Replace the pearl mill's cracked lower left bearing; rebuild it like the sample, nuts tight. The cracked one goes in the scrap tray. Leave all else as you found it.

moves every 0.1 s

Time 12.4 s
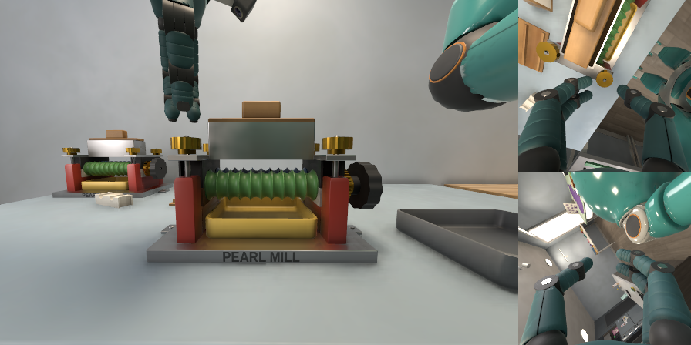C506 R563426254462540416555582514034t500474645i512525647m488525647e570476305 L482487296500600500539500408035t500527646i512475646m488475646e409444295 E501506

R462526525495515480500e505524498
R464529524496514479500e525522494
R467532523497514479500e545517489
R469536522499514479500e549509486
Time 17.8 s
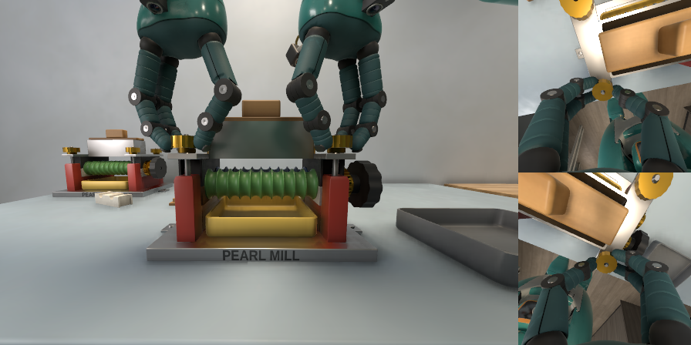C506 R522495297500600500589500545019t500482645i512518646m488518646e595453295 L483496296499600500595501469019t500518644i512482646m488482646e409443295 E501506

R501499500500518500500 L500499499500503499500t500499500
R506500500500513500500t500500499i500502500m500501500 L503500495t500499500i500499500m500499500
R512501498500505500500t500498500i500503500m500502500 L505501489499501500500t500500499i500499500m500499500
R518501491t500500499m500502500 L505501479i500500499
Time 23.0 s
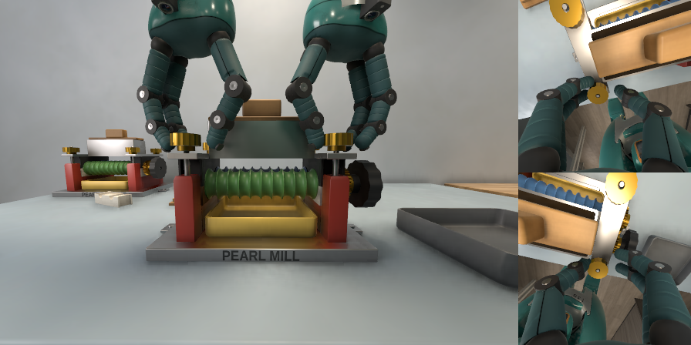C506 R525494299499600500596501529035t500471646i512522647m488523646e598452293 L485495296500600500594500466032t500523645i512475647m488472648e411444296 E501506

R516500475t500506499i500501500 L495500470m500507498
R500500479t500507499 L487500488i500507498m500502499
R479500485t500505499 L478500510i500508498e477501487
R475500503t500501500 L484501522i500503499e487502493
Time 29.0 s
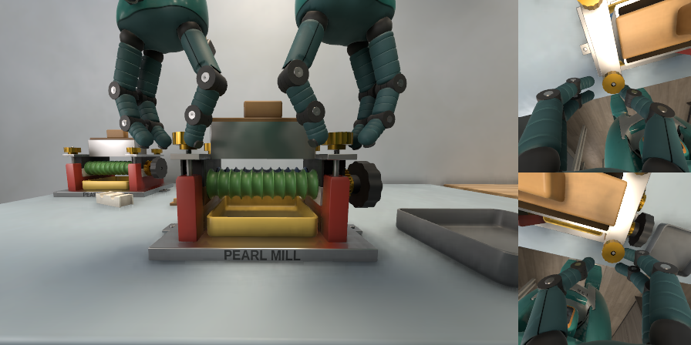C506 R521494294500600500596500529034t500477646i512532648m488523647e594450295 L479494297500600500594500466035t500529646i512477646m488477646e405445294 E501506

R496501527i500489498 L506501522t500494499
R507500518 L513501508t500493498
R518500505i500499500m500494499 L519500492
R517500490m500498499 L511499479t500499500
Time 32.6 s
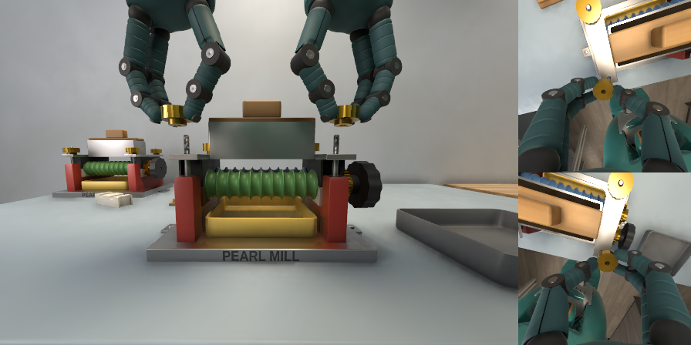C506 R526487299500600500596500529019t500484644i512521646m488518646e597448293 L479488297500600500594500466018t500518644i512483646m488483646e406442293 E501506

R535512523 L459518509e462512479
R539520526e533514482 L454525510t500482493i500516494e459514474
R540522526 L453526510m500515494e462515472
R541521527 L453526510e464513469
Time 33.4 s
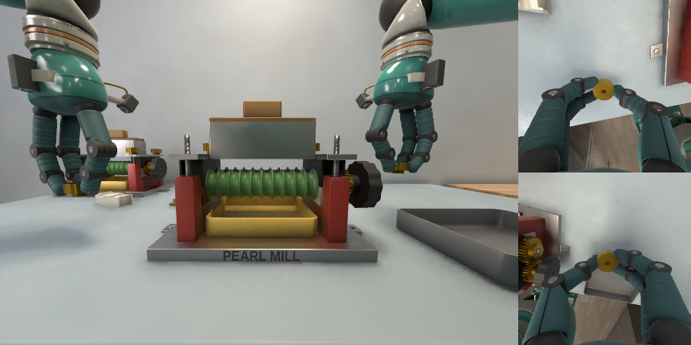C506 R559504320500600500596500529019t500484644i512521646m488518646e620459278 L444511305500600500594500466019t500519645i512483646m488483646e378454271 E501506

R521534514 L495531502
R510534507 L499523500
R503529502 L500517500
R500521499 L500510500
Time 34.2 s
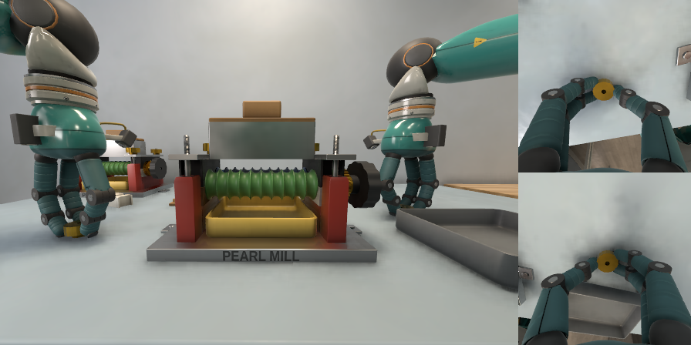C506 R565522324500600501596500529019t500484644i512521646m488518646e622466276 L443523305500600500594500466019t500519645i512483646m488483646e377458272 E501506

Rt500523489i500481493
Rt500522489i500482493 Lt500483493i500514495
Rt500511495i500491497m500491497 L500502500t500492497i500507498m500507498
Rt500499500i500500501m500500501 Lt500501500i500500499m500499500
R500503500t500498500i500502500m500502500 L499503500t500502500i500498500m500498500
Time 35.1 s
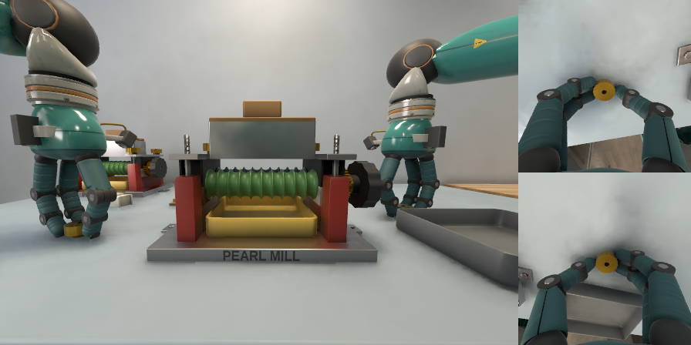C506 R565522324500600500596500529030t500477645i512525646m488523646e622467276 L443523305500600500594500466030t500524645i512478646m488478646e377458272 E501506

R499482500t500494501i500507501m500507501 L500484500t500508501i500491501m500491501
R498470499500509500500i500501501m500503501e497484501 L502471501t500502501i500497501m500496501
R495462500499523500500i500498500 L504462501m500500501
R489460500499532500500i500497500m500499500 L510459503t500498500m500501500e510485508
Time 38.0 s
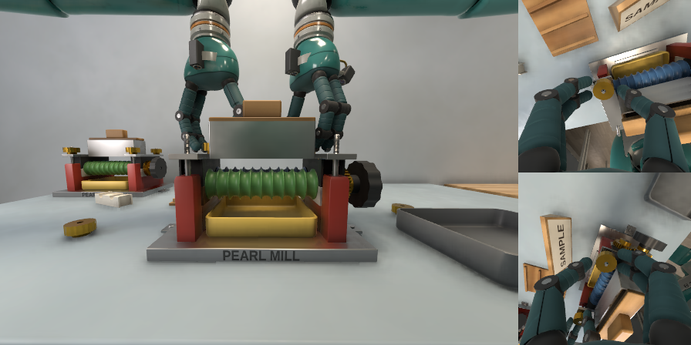C506 R523495323500600501539501408033t500475645i512525646m488525646e592451296 L483495322500600500593500464033t500526645i512475646m488475646e414450299 E501506

Rt500505500i500496500m500495500 L500502500t500495500i500505500m500505500
R500501500499499500500t500504501i500493501m500492501 Lt500496499i500503499
Rt500504500i500496500m500496500 L500500500500499499500t500482494i500514496m500513496
R500500500500499500500t500505500i500495500m500495500 Lt500496500i500505500m500505500
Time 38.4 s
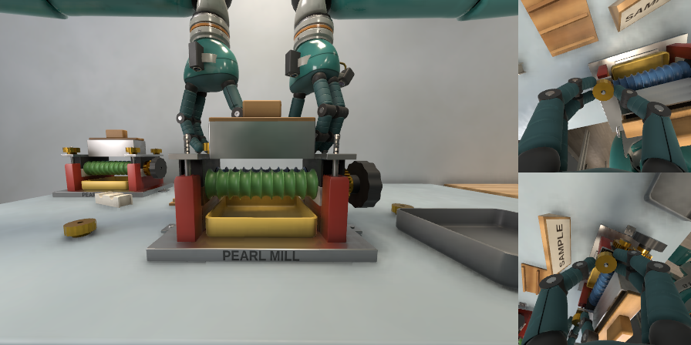C506 R523495323500600500540500408024t500479646i512520647m488521647e592451297 L483496322500600500593500464021t500519644i512482645m488481646e413450299 E501506

R500499500501498500500t500505500i500495500m500500499 L500500500500499500500t500502501i500499501m500500501
R500500500500498500500t500512495i500490497m500489496 L500500500500498500500t500486494i500511496m500512496
R500500500500498500500t500522489i500483493m500481492 L500500500500497500500t500469483i500523489m500524489
R500500500500497500500t500525487i500481492m500478492 L500500500500497500500t500462475i500531484m500531483e500497499
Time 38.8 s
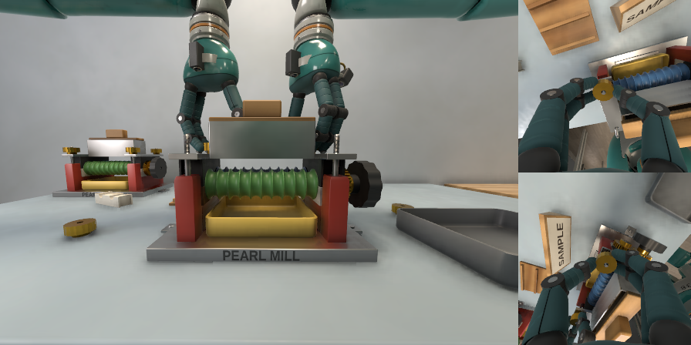C506 R523495323500600500543500410019t500482645i512517646m488519646e592451296 L483496322500600500594500467018t500518644i512483645m488483645e413450299 E501506

R500499500500493500500m500479492e500498500 L500500500500494500500i500529486m500530485e500494498
R500499500500489500500t500527486i500479491m500477491 L500499500500488500500t500463477i500529486m500531485
R500499500500481500500t500530483i500477489m500475489 L500499500500480500500
R500499500500472500500i500476489m500474489 L500499500500473500500
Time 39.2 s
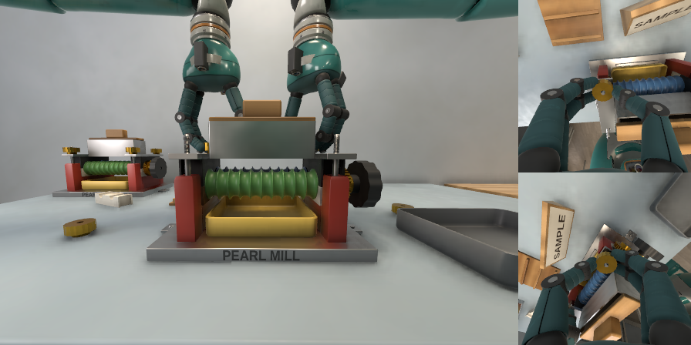C506 R523495323500600500561500421018t500483645i512517646m488518646e592452297 L484496322500600500599500488017t500517643i512483645m488483645e414448299 E501506

R500499500501466501500 L499499500500467500500
R500499499501464501500 L499499500500463500500
R500499499501465500500 L500499500500465500500
R500499500500470500500 L500499500500470499500
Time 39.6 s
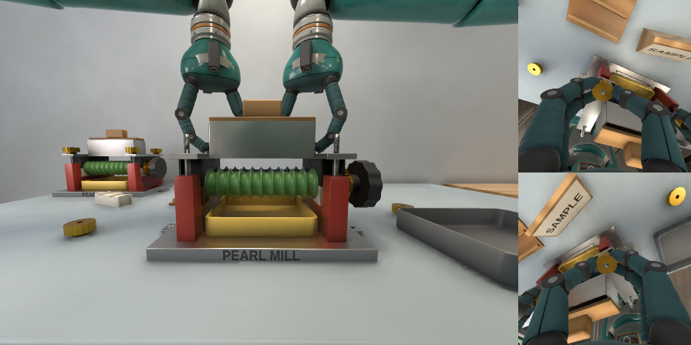C506 R523495323500600500592500460018t500483645i512517646m488518646e591454297 L483496322500600500593500537017t500517643i512483645m488483646e414446298 E501506

R500499500500481500500 L500499500500481499500
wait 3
R501499500
L500499499
L500498499
hold
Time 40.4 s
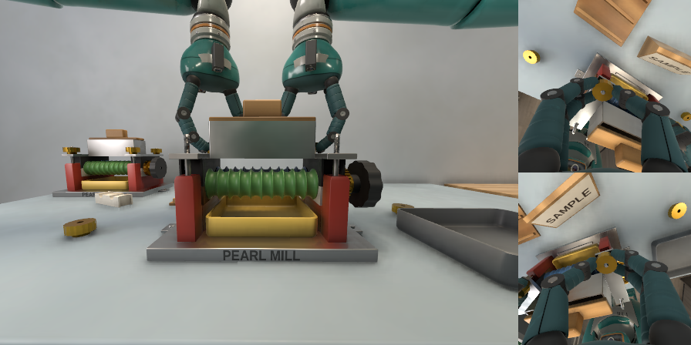C506 R523495322500600500596500471018t500483645i512517646m488518646e591454298 L483496322500600500588500547017t500517643i512483645m488483646e413446298 E501506

hold
Rt500516493i500488495m500487495 L500498499501502500500t500480491i500516494m500516494
R500498499500501500500t500501500i500499500m500499500 L500497499501506500500t500501500i500501500m500501500
R500498499500502500500t500499500i500501500m500501500 L500497498500513500500t500501500i500499500m500499500
R499499500500503501500 L499498499500517500500
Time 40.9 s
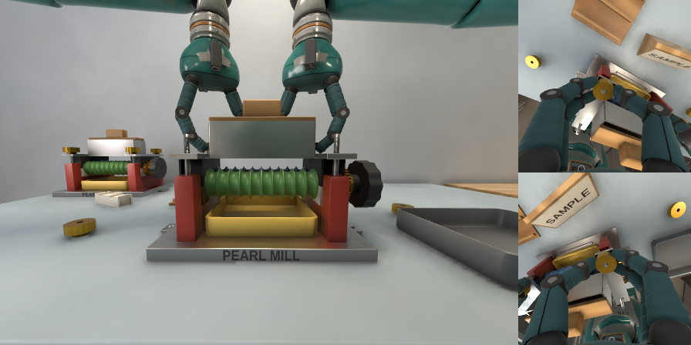C506 R523495322500600500595500469021t500481645i512518646m488520647e591454297 L483495322500600500592500538021t500520644i512482646m488482646e413446298 E501506

R497500504t500499499i500501499m500501499 L494500499500512500500t500500499i500499499m500499499
R495501510500501500500t500498499i500502499m500502499 L488501501500505500500
R495501520 L482502509m500499500
R500501525t500498500i500502500 L481502517t500494498
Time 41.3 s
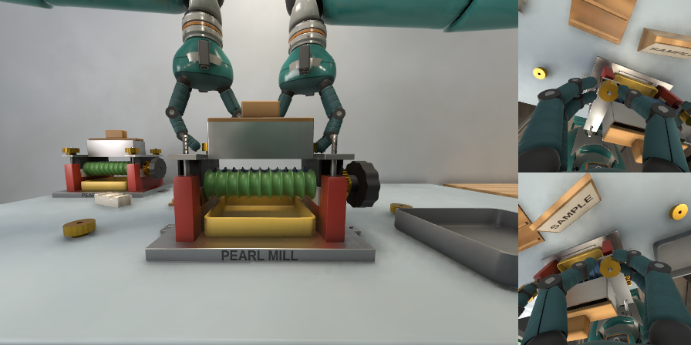C506 R522495327500600500594500467028t500479644i512520646m488529647e588455299 L480495323501600500596499527030t500528645i512481645m488481645e410447298 E501506

R512501511i500501500m500493498 L499502519t500490497e508498503
R522500490m500492498 L520501514t500490497
R515499478i500501500m500497500 L524499497t500498501i500498501m500498501
R498500476t500498501i500502501m500500501e507495496 L514500481t500503502i500497501m500497500
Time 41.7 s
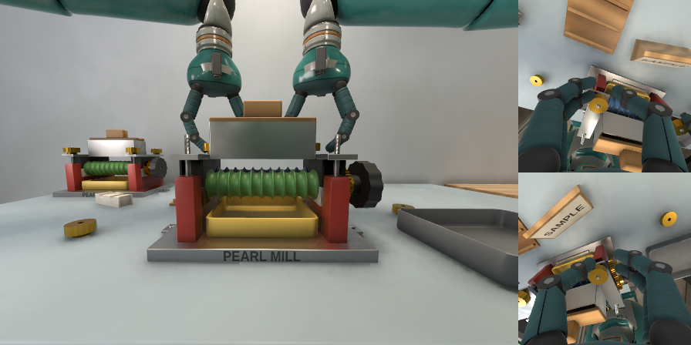C506 R528495325500600500594501467027t500478645i512521646m488522645e594455296 L484495328499600500596501528023t500518642i512480645m488475647e415447299 E501506

R491500475 L509501471m500503499
R494501472 L508500470t500503501m500508498
R490500486t500506499 L497498477i500501500m500508499
R481500503t500507499 L485499489i500505499m500503500
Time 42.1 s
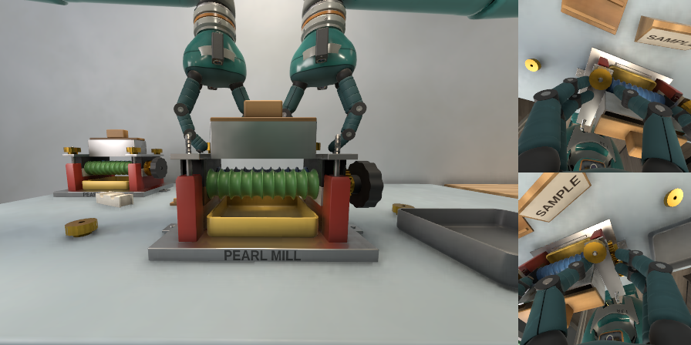C506 R524495317500600500594500467031t500475646i512523646m488523646e594453296 L485495317500600501596500528029t500522645i512475647m488478646e414446298 E501506

R485500518t500502499 L482501507m500501500
R498500527 L487501519t500502500i500501500m500499500
R505500532t500499500i500494499 L487500525
R505501530i500493499 L483502526t500495499
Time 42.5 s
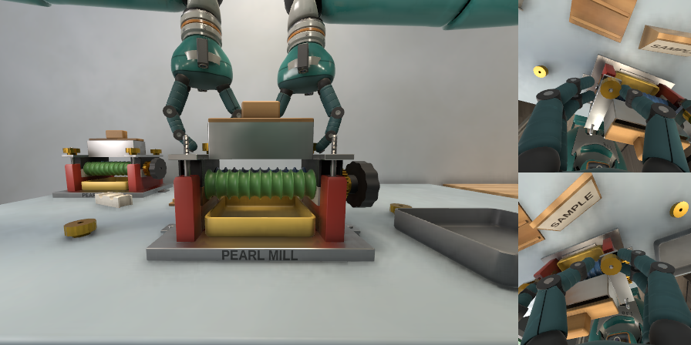C506 R522495326500600500594500467033t500477645i512525647m488529648e588454299 L480495322500600500596500527035t500530646i512478646m488478646e410447297 E501506

R513501512i500497500m500493499 L499502522t500492499m500499500
R522500490i500499500m500492499 L520501515t500492499
R516499478i500501500m500497500 L525499497t500498500
R499500476i500501500m500499500 L515499480t500501500i500499500e504495500
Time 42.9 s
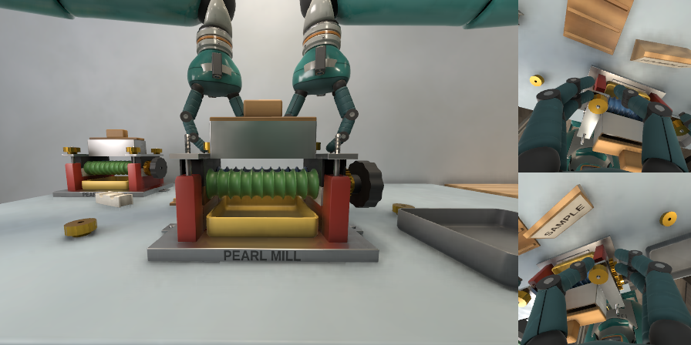C506 R528495325500600500594501467029t500476645i512522647m488522647e594454296 L484495328499600500596501528029t500522645i512478646m488473647e416448300 E501506

R491500475m500501500 L509500471e498493497
R494500474 L507500471m500509499
R490500487t500506499 L496499478i500501500m500508499
R481500502t500506499 L484499488i500505499m500502500
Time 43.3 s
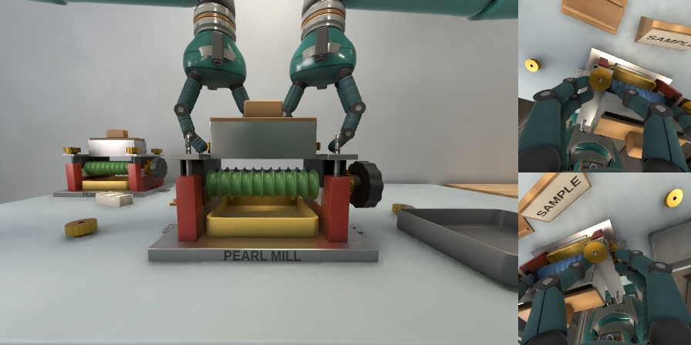C506 R524495317500600500594500467031t500475646i512523647m488523647e593454296 L485495317500600500596500528031t500524645i512474647m488477646e413446298 E501506

R485501517t500502500 L482500506
R499501527 L488501519
R505501532t500499500i500494499 L488501525t500499500m500499500
R505501530i500493499 L484501526t500494499
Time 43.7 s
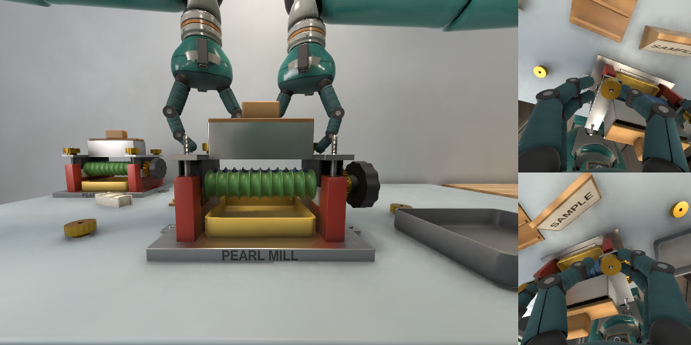C506 R522495326500600500594500467033t500477646i512525647m488529648e588454299 L480495322500600500596500527035t500530646i512477646m488478646e410447297 E501506

R513500513i500497500m500493499 L499501522t500492499
R522499490i500499500m500492499 L520500514
R515499478m500498500e520497491 L525499496t500499500
R499500476i500501500e507495496 L515499480t500501500
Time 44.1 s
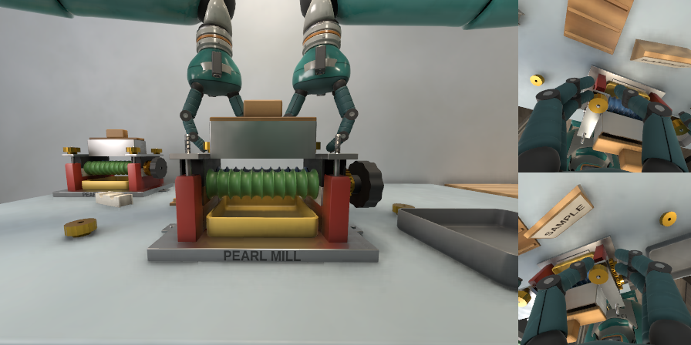C506 R528494325500600500594501467030t500476646i512522647m488522647e594454296 L484495328499600500596501528031t500523645i512477646m488472647e416447300 E501506

R492500475m500501500 L509500471
R494500474t500505499 L507500471m500509498
R489500487t500507499 L496500478i500501500m500507499e487495493
R481500502t500507499 L484500489i500505500m500502500
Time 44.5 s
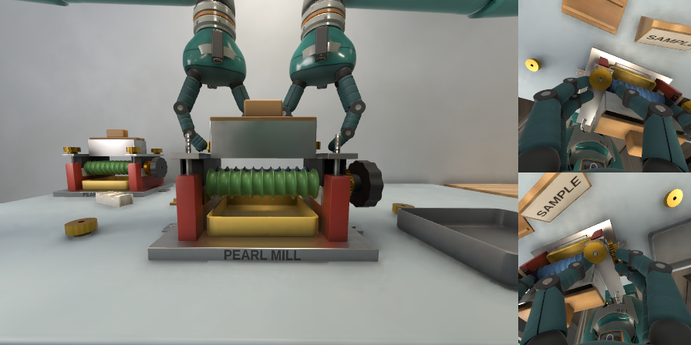C506 R524494317500600500594500467031t500475646i512523647m488523647e593453296 L485495317500600501596500528031t500524645i512475647m488477646e413446298 E501506

R486500517t500502500 L482500506i500503500
R499500527 L488501519i500501500m500499500
R505501532t500499500i500494499 L488500525m500499500
R505502530t500499500i500493498 L484501526t500494499
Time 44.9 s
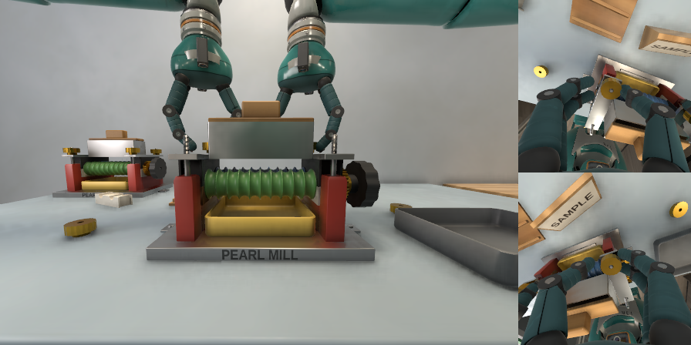C506 R522494326500600500594500467033t500477646i512525647m488529648e588454299 L480495323500600500596500528036t500530647i512477647m488478646e410447297 E501506

R513501512t500499500i500497499m500493498 L499501522t500492499
R522500490i500499500m500492498 L520501514t500493499
R516499478i500501500m500498499 L525499497t500499500
R499499476 L515499480
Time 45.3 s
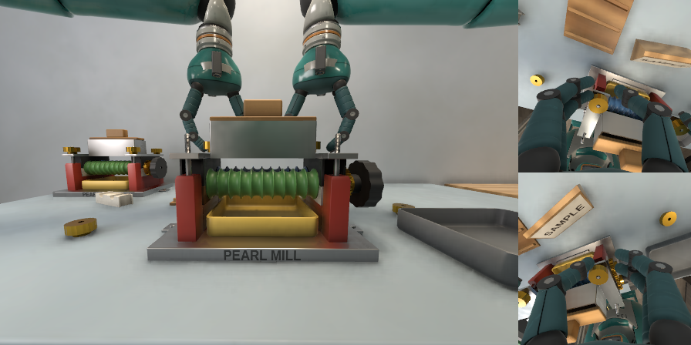C506 R528494325500600500594500467030t500476646i512522647m488522646e594454296 L484495328499600500596501528031t500522645i512477647m488473647e416447300 E501506

R491499475m500501501 L509500471m500505499
R493500474t500505499 L507500471t500501500m500510499
R490500487t500507498 L496499478
R482500503t500506498 L484500489i500505499m500502500
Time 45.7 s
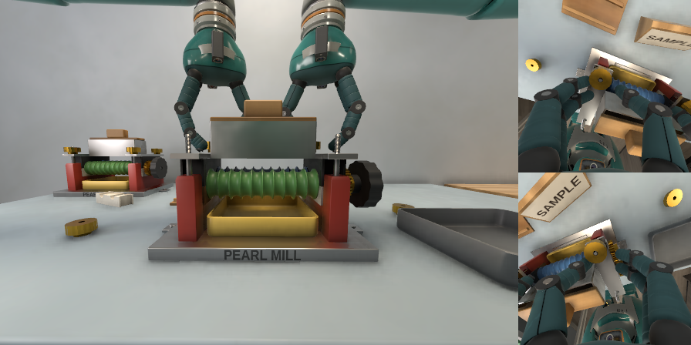C506 R524494317500600500594500467031t500475646i512523646m488523647e593454297 L485495317500600501596500528031t500524646i512474647m488478647e414446299 E501506

R486500518t500502500 L482501506e485499493
R498500527t500499500 L488501519i500501500m500499500
R505501531t500499501i500494500 L488500525m500499500
R505502530i500493499m500498499 L484501526t500494499
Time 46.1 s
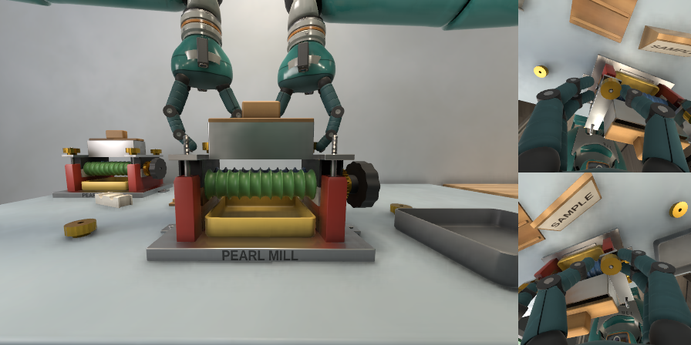C506 R522494326500600500594500467034t500476645i512525647m488529648e588454299 L480495323500600500596500528035t500530647i512477647m488478647e410447297 E501506

R513501513i500497500m500493498 L499501522t500492498
R522499489i500499500m500493498e525496489 L520500514
R515499478m500498500 L525499496t500499500
R499499478i500501500 L515499482
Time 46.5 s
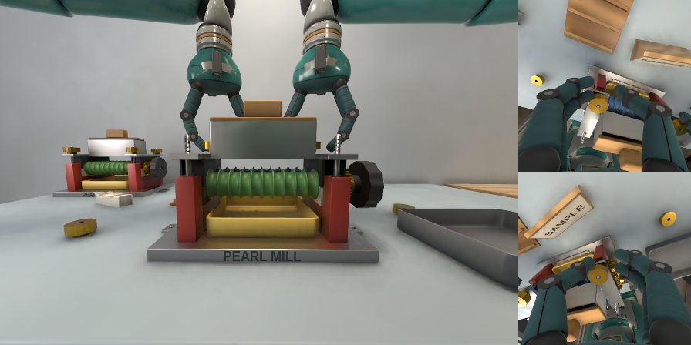C506 R528494325500600501594501467030t500476646i512522647m488522646e594453296 L484495328499600500596501528031t500523645i512477647m488472648e416447299 E501506

R491500485 L505500483
Rt500504499 Lt500501500m500509498
Rt500505499 L502500497m500509498
Rt500506498 L502500499m500510498
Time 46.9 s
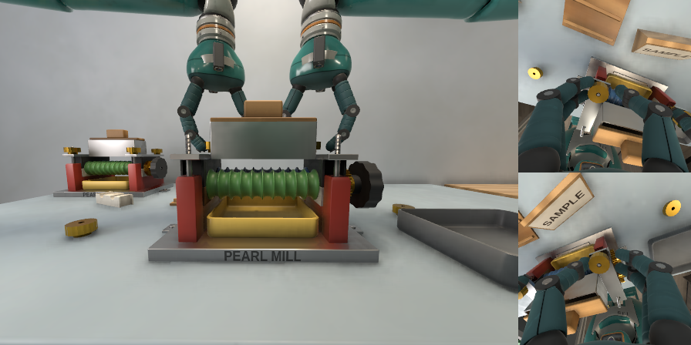C506 R526494322500600500594501467035t500471647i512523647m488523647e594453296 L485495323500600500596500528033t500524646i512477647m488471648e416447299 E501506

Rt500508498 Lm500511498
R502500495t500509498 L503500496m500512497
R502500486t500509498 L507500485m500512497
R498500483t500510497 L505499478m500512497
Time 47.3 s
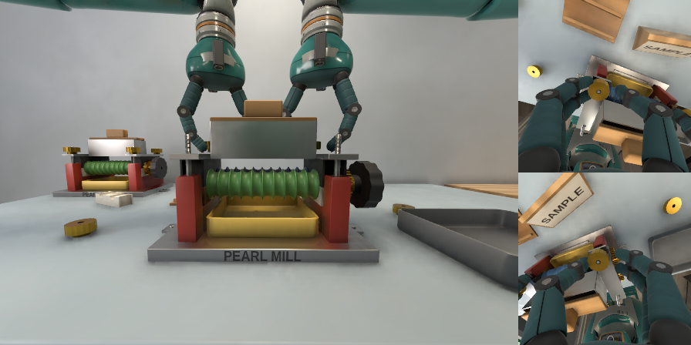C506 R525494319500600500594501467034t500471646i512523647m488523647e595453295 L486495321500600500596500528032t500524645i512473648m488477646e416447299 E501506

R487500493t500511497 L492499482i500504499
R482500507 L482499494i500506498m500498501
R490500520t500502500 L484501510i500503499m500494502
R501500528t500496501 L489501521i500501500m500493502
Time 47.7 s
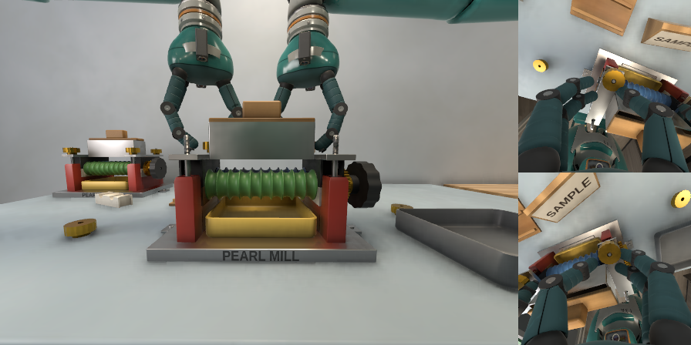C506 R521494321500600500594500467027t500482644i512529648m488523647e590453298 L481495318500600500596500528030t500527646i512477646m488481646e411447297 E501506

R505501533t500495502i500494499 L486501526
R507501527t500495501i500495499m500497499 L487501524t500493499i500499500
R516501506m500493498 L506501521t500492498e515498506
R521500485i500499500m500494499 L523500510t500495499
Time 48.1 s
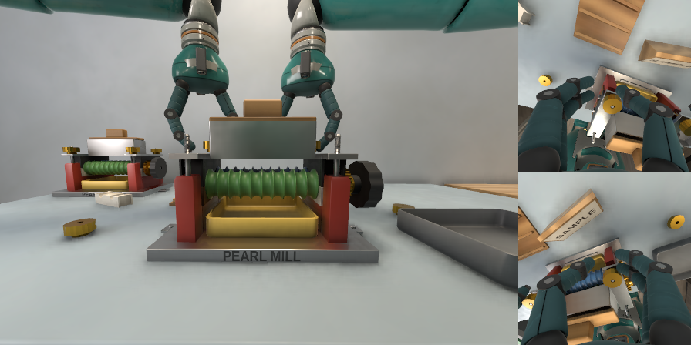C506 R525494329500600500594500467030t500476645i512523647m488524647e591454298 L480495328500600500596500528030t500524646i512477646m488477647e413448298 E501506

R511500476m500498500 L523499491t500499500
R496499476 L512499477t500501500
R491500474t500502500m500501500 L508500471m500507498
R493500477t500506499 L504499473t500501500m500510498
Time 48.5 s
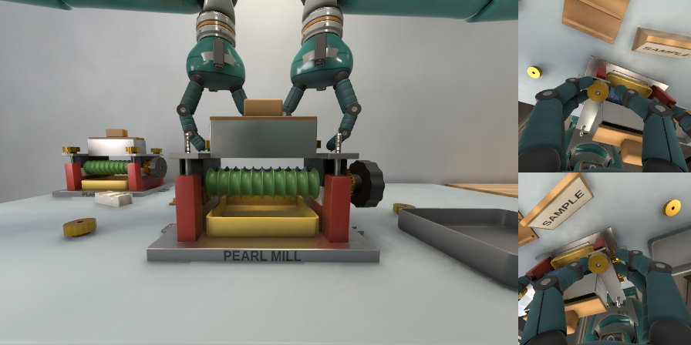C506 R526494320500600500594500467035t500471646i512523647m488522647e595453296 L486495321500600500596500528032t500523645i512475647m488473647e416446299 E501506

R486500491t500507499 L493499480m500505499
R481500507t500506499 L483500493i500505499m500501500
R490500521t500502500 L483501511
R502500528t500499500 L489500521i500501500m500499500
